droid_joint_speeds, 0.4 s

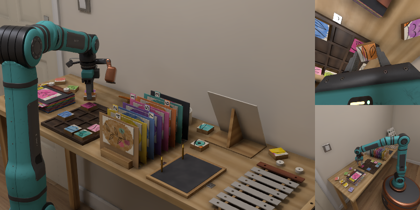R joints -18 1 109 0 70 77, 623 178 66, 0 0 -100, 86 51 0, 49. Camera -798 -1003 817, 79 47 -40, 51 -86 0

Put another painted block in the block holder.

[-0.08, -0.21, 0.23, 0.00, -0.02, -1.21, 0.65]
